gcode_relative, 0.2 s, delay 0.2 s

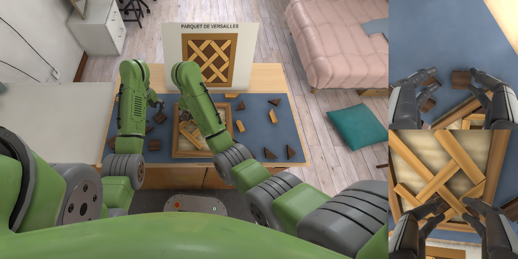R 489 50 71, 1 -8 -100, -17 98 -8, 34, tips 19 -25 147, 18 25 147, -18 25 147, -18 -25 147. L 485 238 64, 0 1 -100, 79 -62 0, 59, tips 18 38 147, 18 -38 146, -18 -37 147, -18 37 147. Base. Head 5 64. Camera 95 7 752, 43 4 -90, 9 -100 0

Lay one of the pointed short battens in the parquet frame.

T1 G91 G1 X-3.0 Y-50.5 Z-0.1 A1.2 B0.2 C3.5 S34.5
T2 G91 G1 X0.5 Y-2.0 Z-0.2
